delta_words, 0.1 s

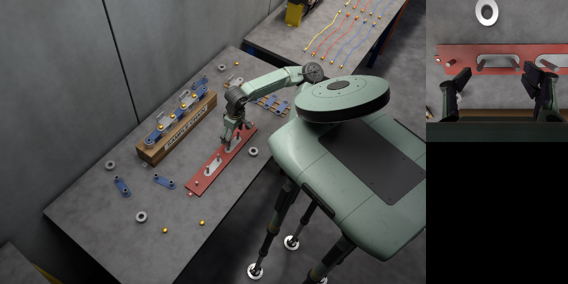R 85 1186 877, 0 100 0, -61 0 -79, 98. Base. Camera 1259, 0 81 58, 100 0 0

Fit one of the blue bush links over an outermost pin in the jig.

R left 12 up 37 away 29 cw 1 open 10
